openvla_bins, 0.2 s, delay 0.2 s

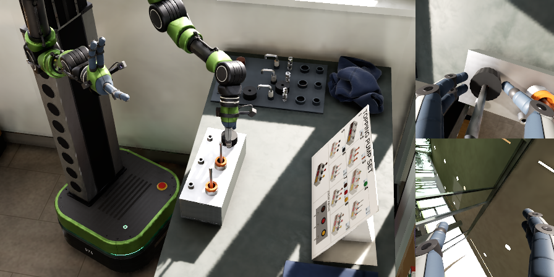R -236 -166 1467, 41 -9 -91, -44 -89 -11, 126, tips 0 -75 146, 12 74 147, -12 74 147. L 73 -12 1990, 4 60 80, -9 80 -59, 58, tips 0 38 146, 12 -37 147, -12 -37 146. Base. Camera 1551, -3 -70 -71

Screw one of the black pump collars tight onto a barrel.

128 128 128 128 128 128 255 128 128 128 128 128 128 128 128 128 128 128 128 128 123 123 119 128 128 128 128 128 128 128 128 128 128 128 128
